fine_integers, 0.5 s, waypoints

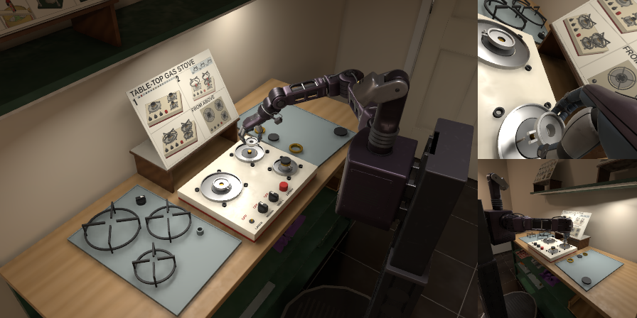R 532 -239 919, 0 0 -100, 86 51 0, 41, tips 13 11 105, 20 65 105, 5 64 105, -9 35 47, -18 35 43. Base. Camera -11 914 1873, 35 -69 -64, -89 -46 0
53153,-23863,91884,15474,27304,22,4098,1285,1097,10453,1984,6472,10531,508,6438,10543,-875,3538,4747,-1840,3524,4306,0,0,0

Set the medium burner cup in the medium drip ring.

53513,-23622,91084,15074,27556,57,2624,1377,2677,10229,1890,5646,10412,508,5653,10381,-900,3558,4716,-1814,3539,4315,2,-8,0
